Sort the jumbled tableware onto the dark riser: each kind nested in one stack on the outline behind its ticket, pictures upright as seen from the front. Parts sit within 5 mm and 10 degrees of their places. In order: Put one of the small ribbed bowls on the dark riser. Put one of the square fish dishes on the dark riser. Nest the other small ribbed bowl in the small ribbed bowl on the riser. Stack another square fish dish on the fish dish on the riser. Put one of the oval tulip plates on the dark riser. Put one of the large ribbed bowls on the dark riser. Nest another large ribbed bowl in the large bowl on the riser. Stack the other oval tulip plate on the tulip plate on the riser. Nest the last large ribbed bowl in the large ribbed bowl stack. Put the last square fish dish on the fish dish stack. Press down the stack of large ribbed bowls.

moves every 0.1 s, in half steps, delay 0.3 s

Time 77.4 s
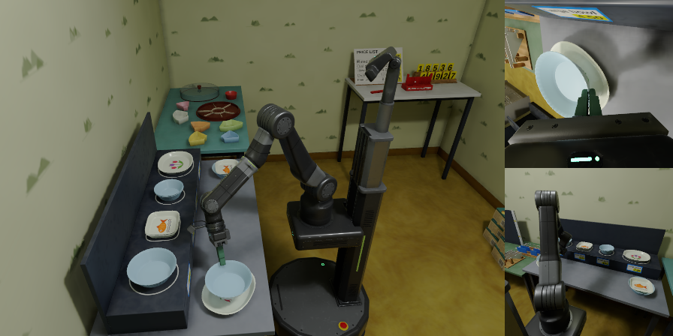C533 R470746470517587453470550581002e518628521

R472400504500510500500
R449414507500518500500
R427432507500526500500
R409454508503532500500
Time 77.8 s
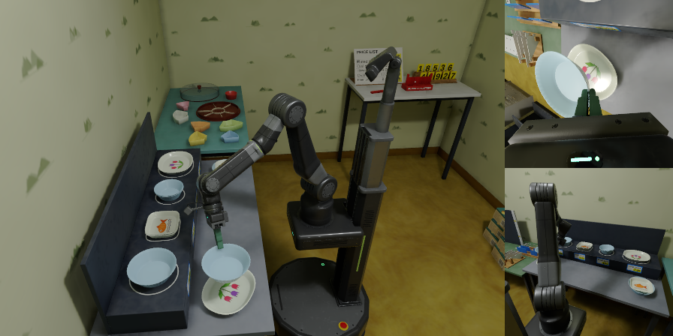C533 R469727470516587453472550582002e528621527

R400472505503534500500
R397484505501536502500
R396494504501536502500
R400500503501536502500
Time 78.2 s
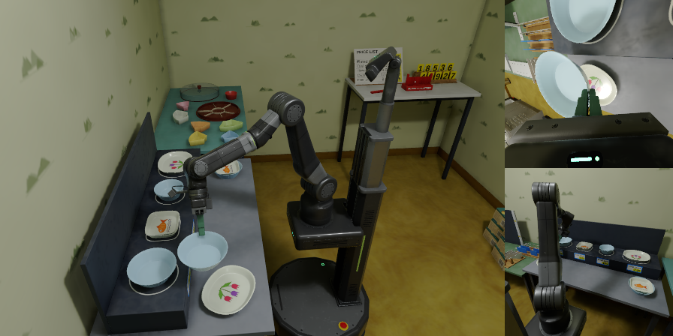C533 R451712471506588452490548587002e528621529

R407508502501534502500
R423514500501528502500
R443522499501520502500
R466520499500512500500
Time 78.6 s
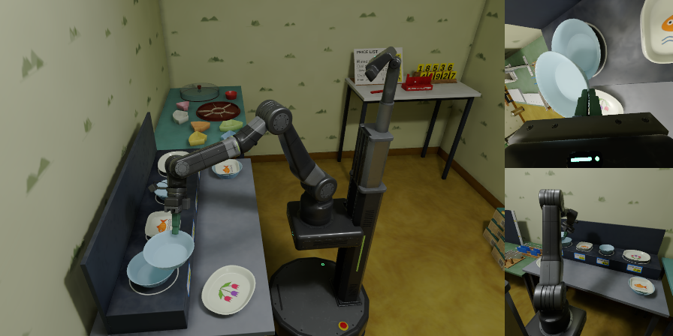C533 R428711471494588454513547587002e517627526

R486510501498506501500
hold
R502500503
hold
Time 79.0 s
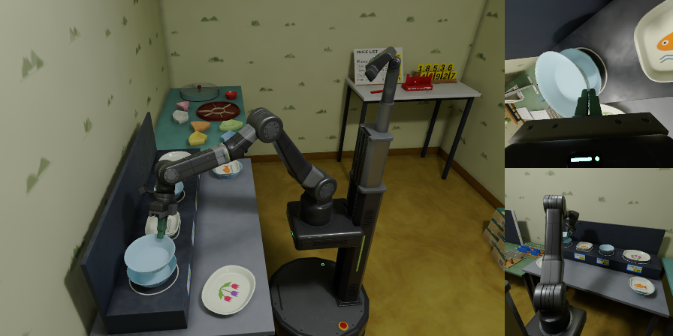C533 R417716471488589456525546585002e509633523

hold
hold
R503514500500500500500
R502534499502500499500
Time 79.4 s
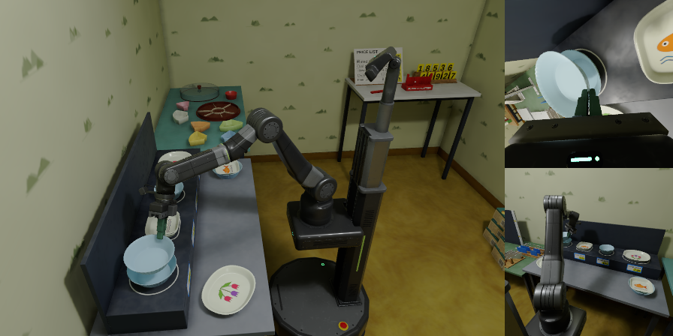C533 R417716471487589456525546585002e509633523

R502542499
R501536502
R502526503
R501520502
R501514502
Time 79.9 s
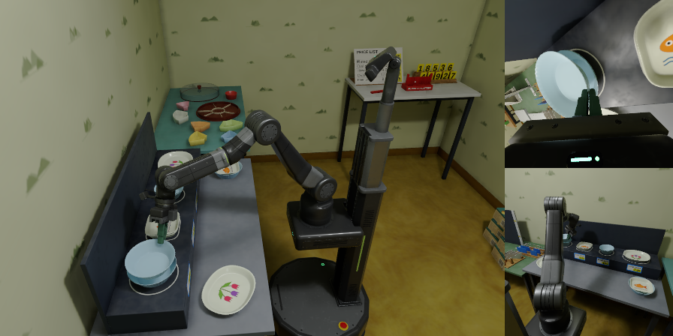C533 R417722471488589457525545586002e507635522

R501508502
R501502502
hold
hold
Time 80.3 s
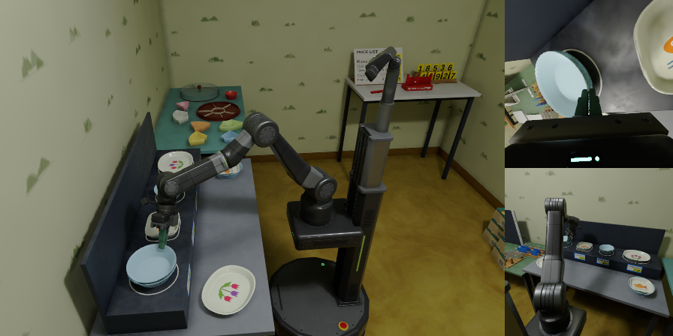C533 R417727471488589456525545586002e506636521

R503498500500500500516
hold
hold
hold
hold
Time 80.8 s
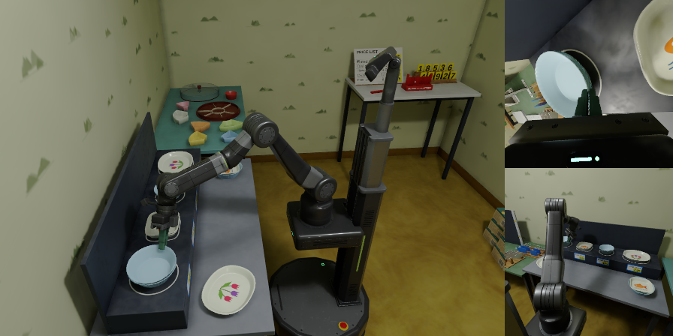C533 R417728471488589457525545586002e505636521

hold
R501494504
R504480512
R506462518
R508450517
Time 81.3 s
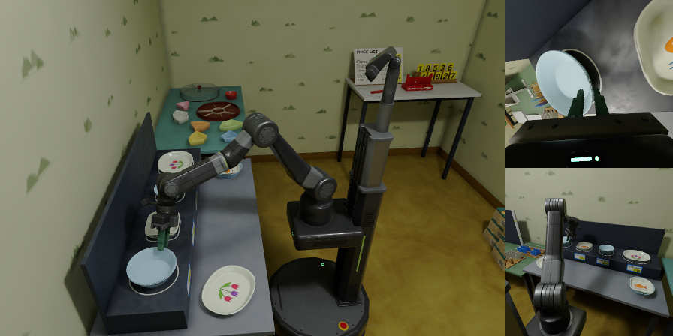C533 R417728470488589457525545586018e505636521

R510448513500498500500
R523462507497488500500
R539480505494476499500
R554504503492468499500
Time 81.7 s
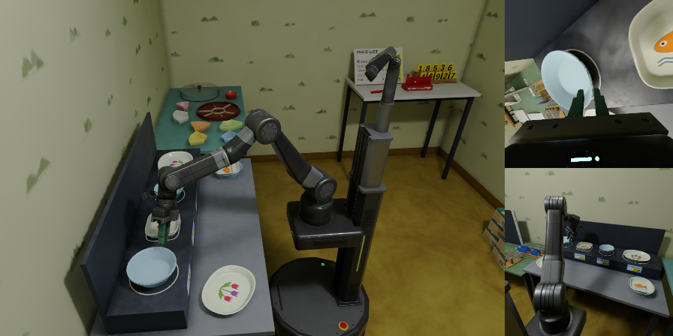C533 R418721473488589456525545586018e508634523

R559520504492466499500
R562532504492464499500
R562538504492464499500
R562542504492464496500
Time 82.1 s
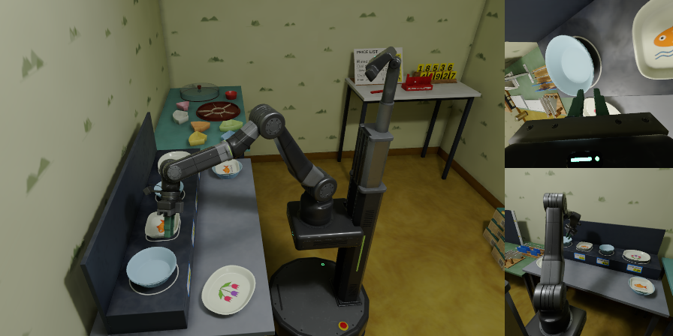C533 R423717474493588453515547587018e512630526

R562544504492464496500
R562546504492464499500
R563548506492464499500
R563552506492464499500
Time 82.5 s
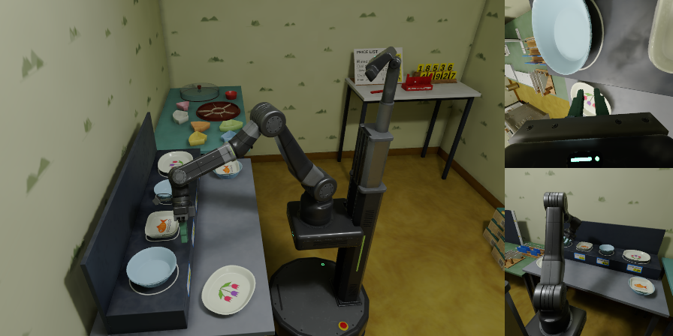C533 R438725475510584447489554584018e512630527

R559558507492464499500
R556564507493466498500
R553568506493470498500
R539562505496478498500
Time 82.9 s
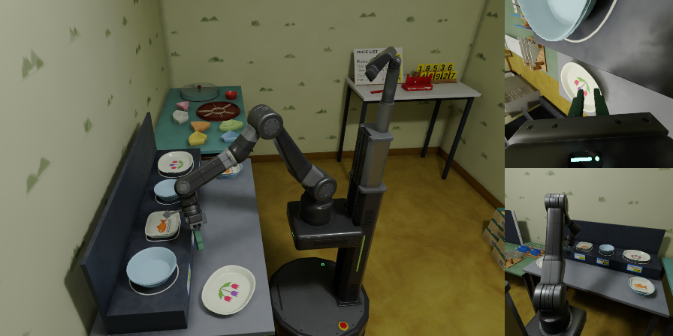C533 R451736476525581447468559574018e509632526

R524552504497486500500
R511532504
R504512502
R501500502500500500500
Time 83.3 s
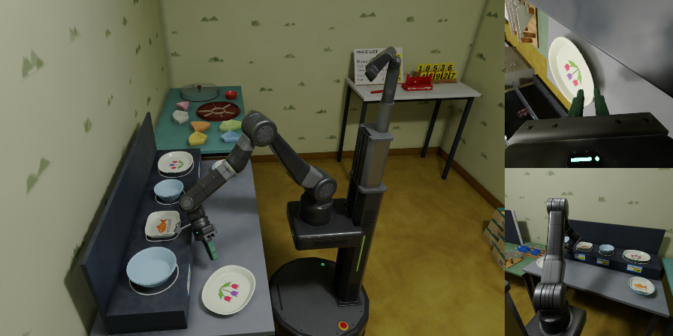C533 R462751477537578450454563563018e504637523

hold
hold
R507510492
R513520484
